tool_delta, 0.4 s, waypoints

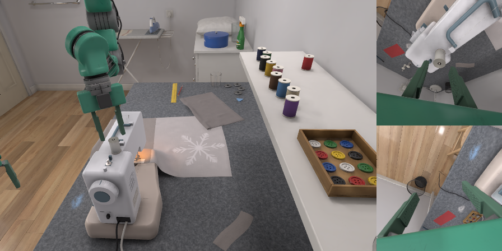R -569 515 462, 0 100 0, 81 0 58, 104. L -224 391 545, 12 97 -23, 88 0 48, 46. Base. Camera 738, -2 55 83, 100 3 0

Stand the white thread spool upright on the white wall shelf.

R500500500 L509498539500500501500 B500500500
